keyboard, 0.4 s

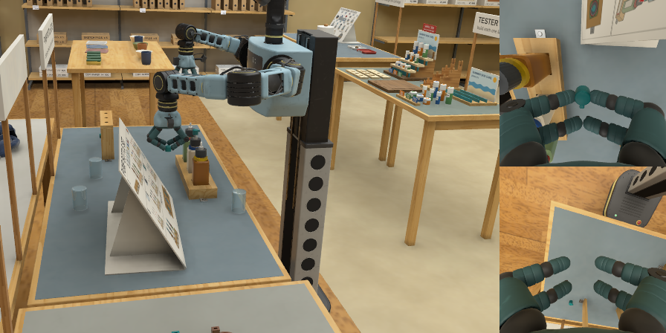R -238 529 2290, 0 100 0, 50 0 -86, 28, tips 19 -22 109, 19 22 109, -19 22 109, -19 -22 109. L -230 596 1681, -1 100 0, -97 -1 -24, 13, tips 19 14 109, 19 -15 109, -19 -8 105, -19 9 105. Base. Camera 728, 2 35 94, 100 -5 0

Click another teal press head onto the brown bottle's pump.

L> d31 r59 s2 e37 x13
